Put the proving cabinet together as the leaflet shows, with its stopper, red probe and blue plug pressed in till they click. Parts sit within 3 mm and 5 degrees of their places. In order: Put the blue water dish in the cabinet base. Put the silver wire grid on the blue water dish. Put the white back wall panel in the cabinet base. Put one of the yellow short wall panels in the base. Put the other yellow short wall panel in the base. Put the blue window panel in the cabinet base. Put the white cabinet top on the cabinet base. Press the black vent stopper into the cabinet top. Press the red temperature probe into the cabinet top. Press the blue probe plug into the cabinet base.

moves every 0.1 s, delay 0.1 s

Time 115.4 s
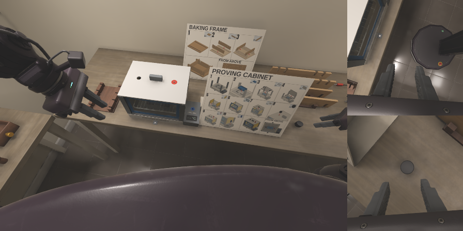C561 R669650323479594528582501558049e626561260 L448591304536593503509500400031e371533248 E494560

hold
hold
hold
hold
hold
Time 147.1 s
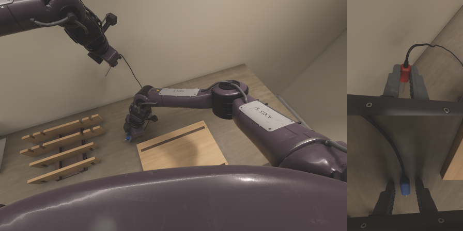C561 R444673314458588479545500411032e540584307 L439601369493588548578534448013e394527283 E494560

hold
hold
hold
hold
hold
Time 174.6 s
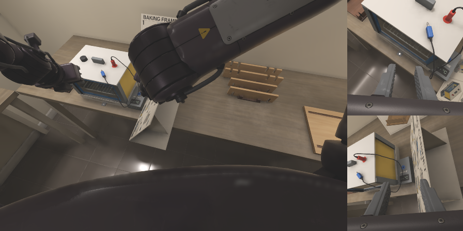C561 R483591332479572566584548474047e560505301 L410601342484582555596500529029e371538251 E494560

B508460511
B506471508
B503483505
hold
hold
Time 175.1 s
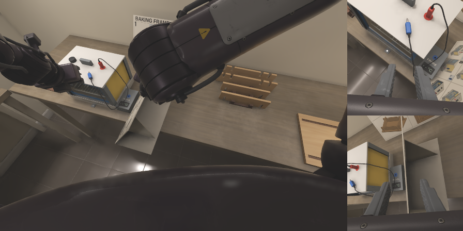C561 R483591331479572566584548474047e558505300 L410601342483582555596500529029e369538250 E494560

hold
hold
hold
hold
hold
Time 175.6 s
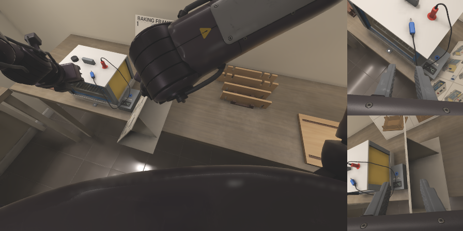C561 R484591332479572566584548474047e561505301 L411601342484582555596500529029e372538251 E494560

hold
hold
hold
R499508504500500500496
R497518511500500500489
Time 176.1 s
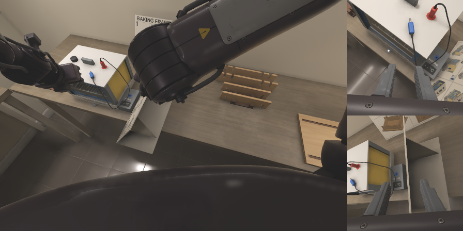C561 R483592333479572567584548474047e560506302 L411601342484582555596500529029e372538251 E494560

R493529518 L503499500
R490534522500500500488
R490532522
R492527519e492518510
R494521516e493514507
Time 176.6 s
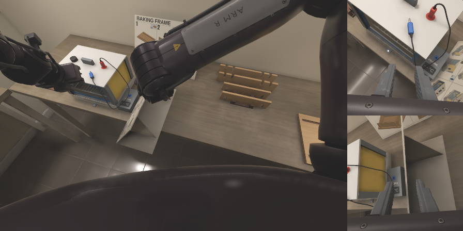C561 R478609344480572566584547474035e554517308 L411601342484582555596500529029e372538250 E494560

R496516513e495513506
R498511509e497509504
R499508506
R500503503
R501501500
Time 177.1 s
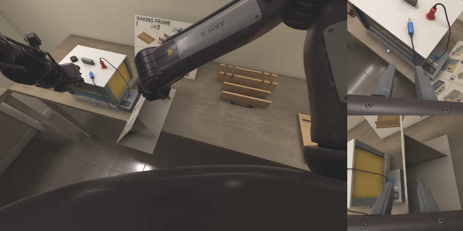C561 R476615349480572566584548474035e551521310 L411601342484582555596500529029e372538251 E494560

hold
R501499499500500501466
hold
hold
hold
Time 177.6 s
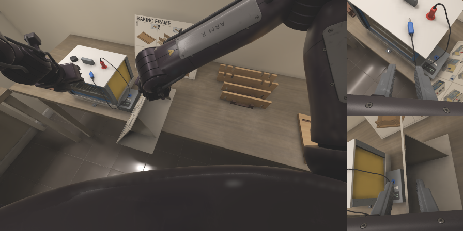C561 R476615349479572566584548474023e552521310 L411601342484582555596500529029e372538251 E494560

hold
hold
hold
hold
hold
R503496498
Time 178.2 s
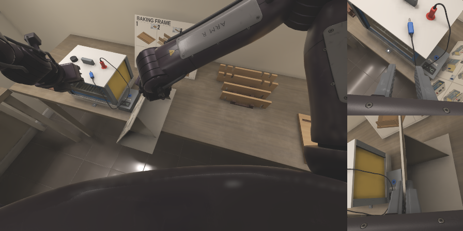C561 R476615349478572566583549474003e552521310 L411601342484582555596500529029e372538251 E494560

R503493498
R503491498
R502491499
R501493498
hold
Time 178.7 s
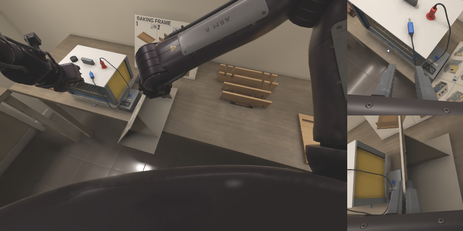C561 R477612349479572566584548474003e553519309 L411601342484582555596500529029e372538251 E494560

hold
R501498499
hold
R502498499
R507498499501498501500
R514499499501495501500
R522499499500492500500
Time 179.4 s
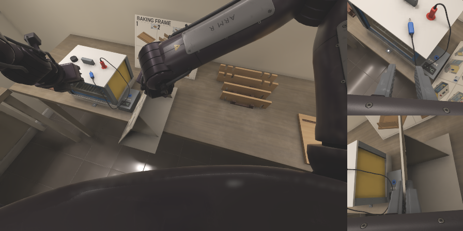C561 R480612349477572566585548478003e558519309 L411601342484582555596500529029e372538251 E494560

R527498499500491500500e538496494
R529498499501490501500e542497491
R530498499501489501500e548503489
R530499500500488500500e556515488
R530499501500487500500e559527485
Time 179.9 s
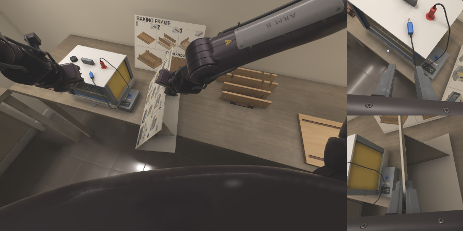C561 R496612349462572558588548498003e584520303 L411601342484582555596500529029e372538251 E494560

R529499501500487501500e558532480
R528498502501486501500e550531476
R526499503501485500500e541525475
R524498504501485500500e530522478
R521498505501485501500e522516481
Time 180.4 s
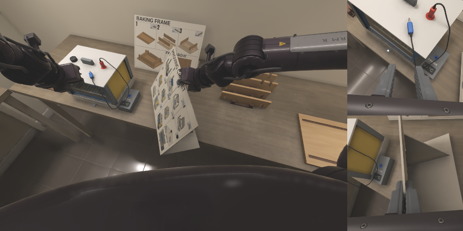C561 R508612351449572546586548520003e609534290 L411601342484582555596500529029e371538250 E494560

R519499506501485501500e514510486
R516499507500485501500
R514499507501484500500
R511499507501484500500e499505502
R508498507501485501500e497506505
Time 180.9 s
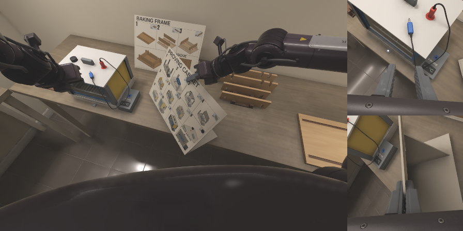C561 R517612356436572526573548548003e614537286 L411601342484582555596500529029e371538251 E494560

R505498508501485501500e492503510
R503498508501485501500
R500499508500486500500
R498499508500486500500
R497498508500486500500
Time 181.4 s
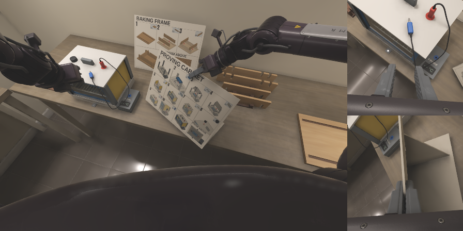C561 R518612360431572508558548566003e608537292 L411601342484582555596500529029e371538250 E494560

R496499508501486500500
R494499508501487500500
R494498507500488500500
R494498506500489500500
R493498506500490501500
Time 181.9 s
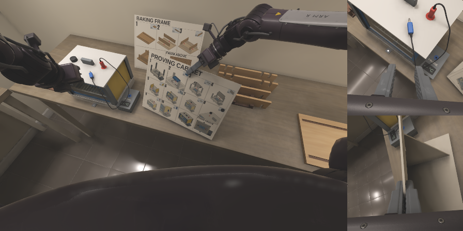C561 R515612365431572491540548578003e597534301 L411601342484582555596500529029e371538250 E494560

R493499506500491501500
R494499505500492500500
R496500502500494500500
R498502500
R501504499
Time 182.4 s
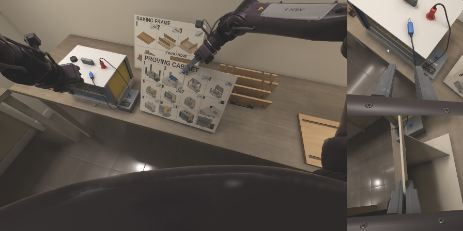C561 R512612367433572482529548583003e589535306 L411601342484582555596500529029e372538250 E494560

R502504498
R502503498
R501502498
R500502499
hold
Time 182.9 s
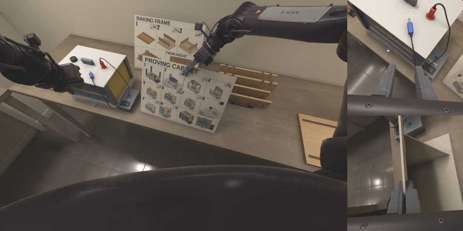C561 R512614368433572482529548583003e588536307 L411601342484582555596500529029e371538250 E494560

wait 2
R500501498500500500527
R501500498
hold
R501500498
hold
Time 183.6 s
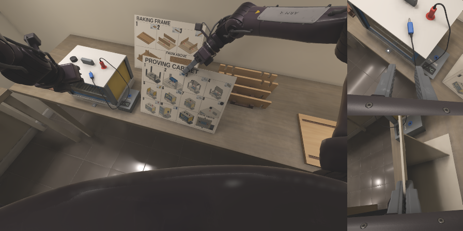C561 R512615368433572481529549582010e588536307 L411601342484582555596500529029e371538250 E494560

hold
hold
hold
R508491501
R517481503
R526471506499501500500
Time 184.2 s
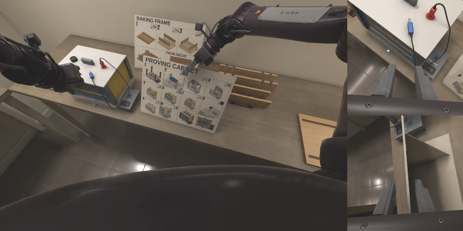C561 R515612368433572482529548582030e589534306 L411601342484582555596500529029e371538250 E494560

R529466507498503499500
R519473505496507497500
R504484501493511495500
R495491499491513494500
R492493499491514494500
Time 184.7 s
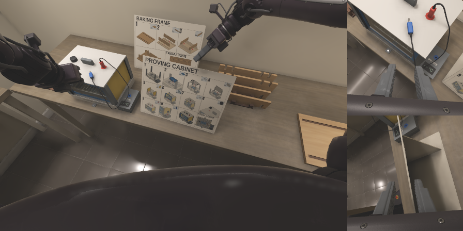C561 R522599371435574485545554571030e590528303 L411601342484582555596500529029e371538250 E494560

R492493499492514495500
R493493499492514495500
R494493498492514495500
R494493498492514495500
R493494499493514496500
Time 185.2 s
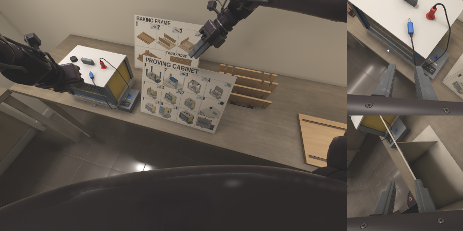C561 R519596371438578489565558550030e590527303 L411601342484582555596500529029e371538250 E494560

R493494499493515496500
R494494499492515496500
R493493499493514496500
R493494498493514496500
R493495498493515496500
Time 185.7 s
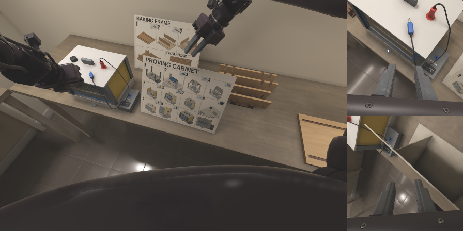C561 R514593371443582495580557518030e589526303 L411601342484582555596500529029e371538250 E494560

R493496499493516497500
R494497499493515497500
R494498498494515497500
R493498498494515497500
R493499499494515498500
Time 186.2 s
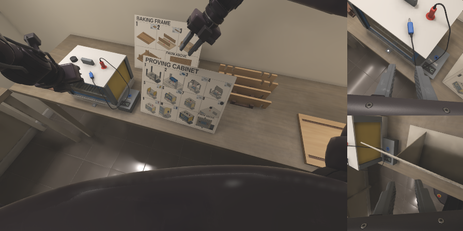C561 R510592372446584500584553490030e588527304 L411601342484582555596500529029e371538250 E494560

R494499499494516498500
R494499499494516498500
R494499498494516498500
R493499498494516498500e492498503
R493499499495515498500
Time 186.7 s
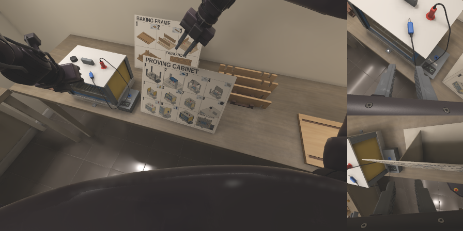C561 R506591372451587505578547459030e586528306 L411601342484582555596500529029e371538250 E494560

R494499499495515498500
R494499498495516499500
R494500499495516499500
R494499499495515500500
R496499499497512500500
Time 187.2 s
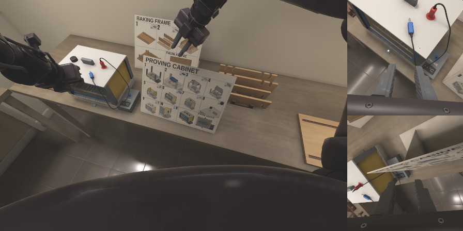C561 R502591372456589511561539431030e583528307 L411601342484582555596500529029e371538250 E494560

R498499498498508500500
R500499498499504500500
hold
hold
B500502501
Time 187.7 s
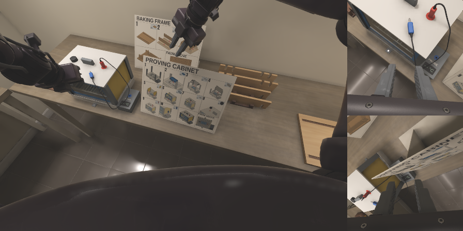C561 R501591372457589513555538426030e583529307 L411601342484582555596500529029e371538250 E494560

B501510504
B502522508
B503533512
B504541515
R492500498 B504548518
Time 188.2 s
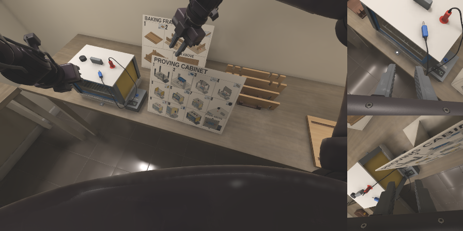C561 R500591372456589513555538426030e581529307 L410601342483582555596500529029e369538250 E494560

B504552520
B504554520
B504552519
R504499498500500500500 B504548518
B504542516
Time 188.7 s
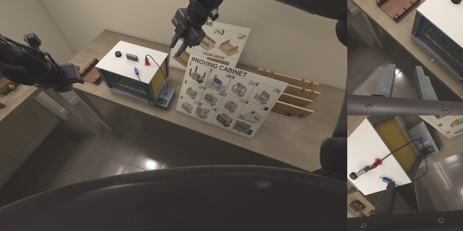C561 R501591372457589513556537426030e584529307 L411601342484582555596500529029e372538250 E494560

B503534513
B502524509
B501512505
R505499498
hold
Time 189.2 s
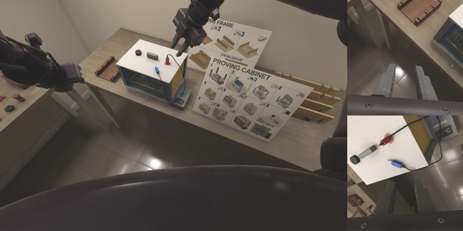C561 R503591372457589513556537426030e586529307 L412601342484582555596499529029e374538251 E494560

hold
hold
hold
hold
hold
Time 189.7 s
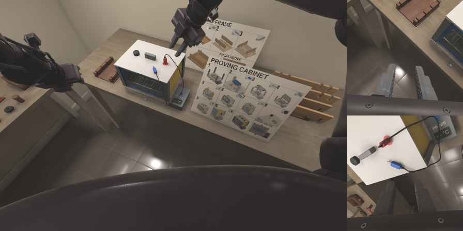C561 R501591372457589513556537426030e583529307 L411601342484582555596500529029e372538250 E494560

hold
hold
R501500499499504500500
R498501498498508500500 L501499499
R495503498497512500500
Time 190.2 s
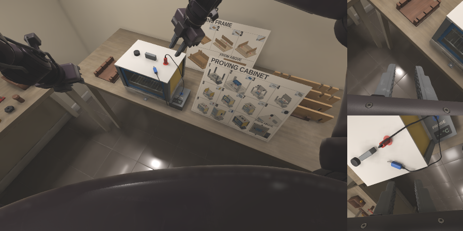C561 R500592372458590514551536422030e582529308 L411601342484582555596500529029e371538250 E494560

R495503498496515500500
R495503498496517500500
R495503498496517501500
R496504498496517501500
R496504498496517501500
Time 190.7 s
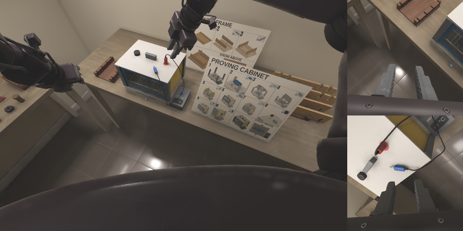C561 R497594372462591519524530407030e580531309 L411601342484582555596500529029e371538250 E494560

R495503498497517501500
R495503498497517501500
R496503498497517501500
R496503498497517502500
R495503498497517502500
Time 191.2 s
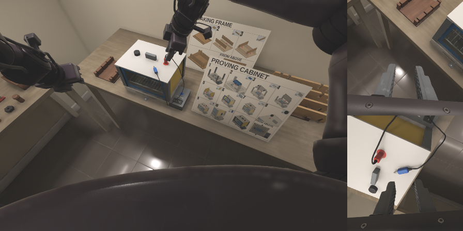C561 R494596371467591525492524403030e578534311 L411601342484582555596500529029e372538250 E494560

R496503498497517502500e490500503
R496503498498517502500
R495503498498517502500
R495503498498517503500
R496503499499517503500
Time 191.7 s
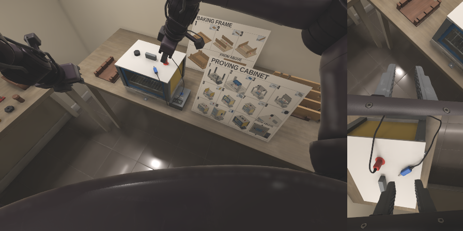C561 R491598371473591531460518410030e574535312 L411601342484582555596500529029e372538250 E494560

R496503498499517503500
R496503498498517504500
R496503498498517504500
R495503498499517504500
R495503498499517504500
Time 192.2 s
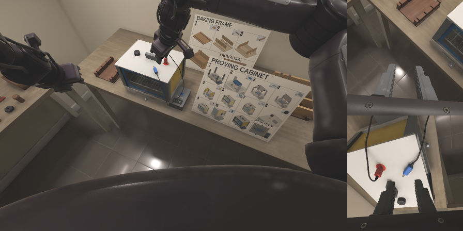C561 R488600371477590536432512428030e570537314 L411601342484582555596500529029e372538250 E494560

R495503498499517504500
R496503498500517504500
R496503498500516504500e491501501
R495504498500516505500e488501502
R495506501500516505500e488499501
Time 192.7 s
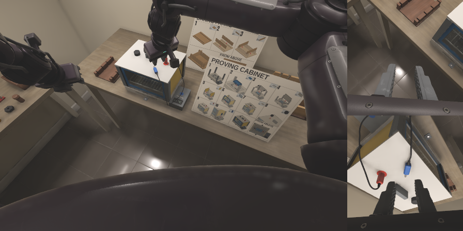C561 R484603371483589542410504456030e565539315 L411601342484582555596500529029e372538250 E494560

R494517506500514504500e486502501
R494526511500511504500e484510503
R495528512500507502500e484514503
R497522510
R499511505
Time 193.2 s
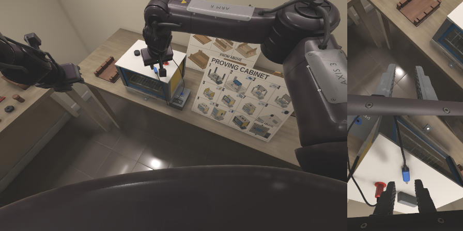C561 R481615376486589544405500469030e558543316 L411601342484582555596500529029e372538250 E494560

hold
hold
hold
R499506502
R497514507500499501500
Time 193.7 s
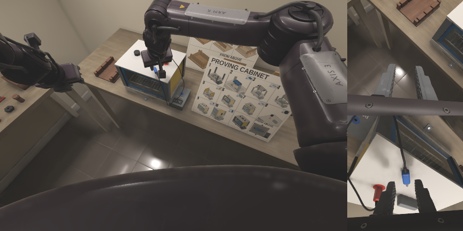C561 R480616378486588545405500469030e557544316 L411601342484582555596500529029e372538251 E494560

R498516507
R499514506
R499510505501500500500
R500508502
R501504500
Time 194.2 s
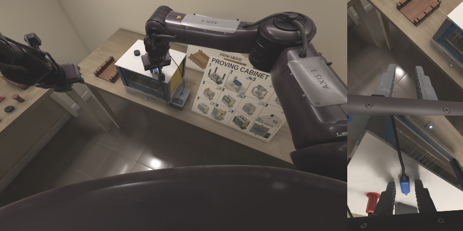C561 R479624381485588545405500468030e554548316 L411601342484582555596500529029e372538250 E494560

hold
hold
R502499499500500500470
hold
hold
hold
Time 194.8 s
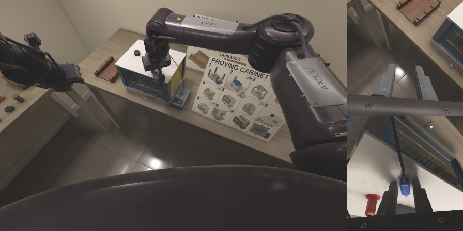C561 R479624381485588545405500468014e555548316 L411601342484582555596500529029e372538250 E494560

hold
hold
R501500499
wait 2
R501488499
R502476498500499500500
R503472494502495497500e502482498
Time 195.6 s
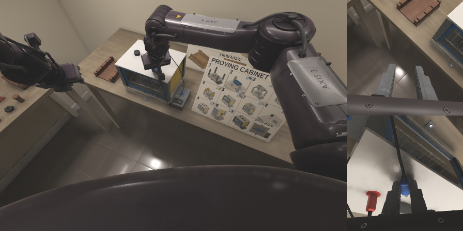C561 R479619381485588545405500468014e555546316 L411601342484582555596500529029e372538250 E494560

R505476490504490494500
R506484488506486492500
R507494488506485491500
R507499489506486491500
R507500488506486491500
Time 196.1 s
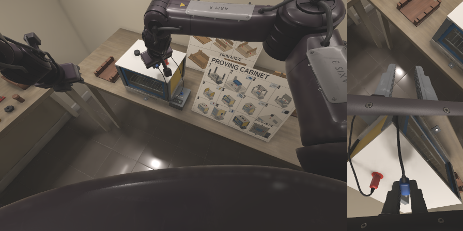C561 R481612376486585550417518447014e559539315 L411601342484582555596500529029e372538251 E494560

R507499488507485490500
R507498487506486490500
R507498487506486490500
R506498488506486490500
R507499488506486490500e501490498
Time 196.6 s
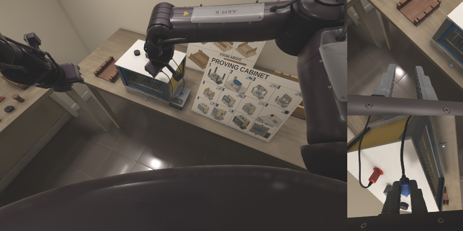C561 R485612369488581557442541429014e563535314 L411601342484582555596500529029e372538250 E494560

R507499488506487489500
R507498488506487489500
R507499487505486489500
R507499487506486489500
R507499488506487489500
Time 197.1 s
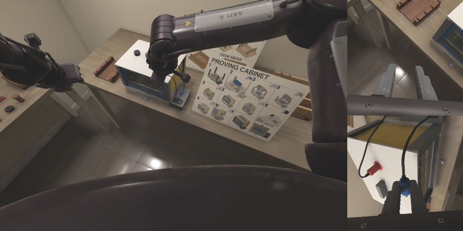C561 R488612363489577563473558424014e564530313 L411601342484582555596500529029e372538250 E494560

R507498488506488488500
R506498487505488488500
R506498488506487488500
R507499488506487488500e495490497
R507499487505488487500
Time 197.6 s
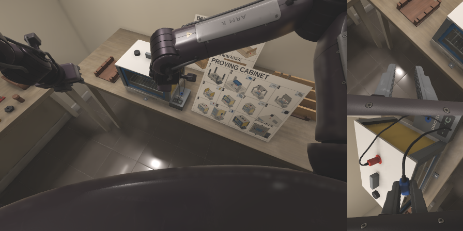C561 R490612357490573568503568427014e563525311 L411601342484582555596500529029e372538251 E494560

R507499487505488487500
R507499488506488487500
R507499489506488487500
R507500490505489487500
R508503492505489487500
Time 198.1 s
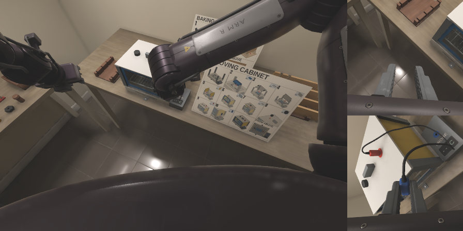C561 R494612352492568573536570438014e559521310 L411601342484582555596500529029e372538251 E494560

R508506495505489487500
R509508498505489487500
R510510501505489486500e492499500
R512513503505489486500e491500500
R512514504505490486500
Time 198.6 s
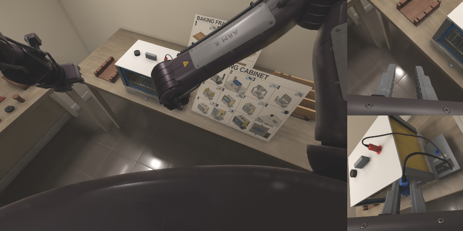C561 R499618352494563578567560457014e555520310 L411601342484582555596500529029e372538251 E494560

R512515505505490486500
R511515506505490486500e502515506
R512516507505490486500e509522508
R512516507505490486500e512524508
R512515506505490485500e512523507
